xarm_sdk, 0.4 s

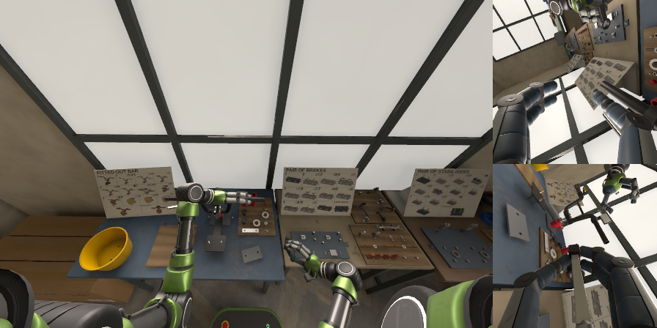R 390 -187 919, 62 78 0, 23 -18 96, 10, tips 0 -14 144, 12 14 146, -12 13 146. L 512 6 1105, 6 -97 -23, 44 24 -87, 53, tips 0 36 145, 12 -34 147, -12 -35 147. Base. Camera 114 0 1703, 72 1 -69, 1 -100 0
right.set_servo_cartesian([390.4, -187.1, 919.3, 90.2, -17.2, 141.5])
right.set_gripper_position(65)
right.move_thumb(0.0, -13.5, 144.1)
right.move_index(11.5, 13.5, 145.9)
right.move_middle(-11.5, 13.0, 146.4)
left.set_servo_cartesian([512.3, 6.0, 1105.2, -105.0, 26.3, 177.0])
left.set_gripper_position(357)
left.move_thumb(0.0, 35.6, 145.3)
left.move_index(11.5, -34.2, 146.5)
left.move_middle(-11.5, -34.6, 146.7)
base.move(0.0, 0.0, 0.0)

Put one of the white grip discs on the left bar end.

right.set_servo_cartesian([390.6, -186.9, 919.3, 90.1, -17.2, 141.5])
right.set_gripper_position(0)
right.move_thumb(0.0, 7.6, 134.0)
right.move_index(11.5, -6.3, 136.1)
right.move_middle(-11.5, -8.0, 136.4)
left.set_servo_cartesian([513.0, -17.4, 984.0, -136.4, 25.1, 166.5])
left.set_gripper_position(358)
left.move_thumb(0.0, 35.8, 145.3)
left.move_index(11.5, -34.6, 146.5)
left.move_middle(-11.5, -34.3, 146.7)
base.move(0.0, -0.1, 0.0)
